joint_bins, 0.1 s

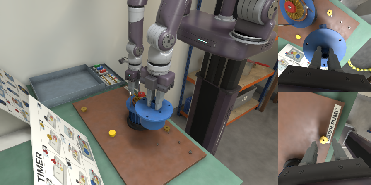R joints -5 30 84 66 2 0 -113, 307 -169 63, 0 0 -100, -90 -43 0, 44. L joints -6 43 8 110 -1 18 26, 437 150 235, 1 0 -100, -33 94 0, 21. Torso joints 932. Base. Camera 783 547 639, -48 -67 -57, -83 56 3

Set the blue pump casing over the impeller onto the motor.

128 129 127 129 128 128 128 120 121 120 127 132 130 133 169 0 128 128 128 128
